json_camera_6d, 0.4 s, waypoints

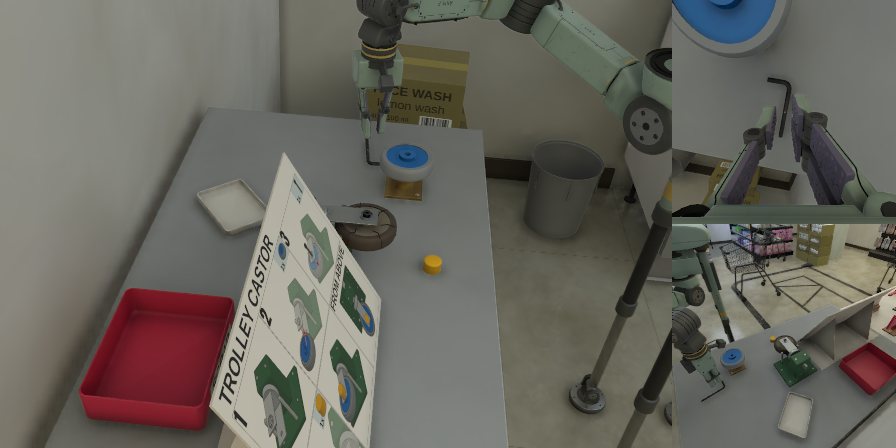R 73 -193 1432, -3 78 62, -99 8 -14, 16. Base. Camera 1653, 3 -77 -63
{"arm": {"position": [0.073, -0.193, 1.432], "rotation": [0.160, 0.620, -0.768, -0.987, 0.075, -0.144], "gripper": 0.016}, "base": [0.000, 0.000, 0.000]}

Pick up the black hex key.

{"arm": {"position": [0.063, -0.189, 1.476], "rotation": [-0.044, 0.628, -0.777, -0.998, -0.056, 0.011], "gripper": 0.016}, "base": [0.000, 0.000, 0.000]}
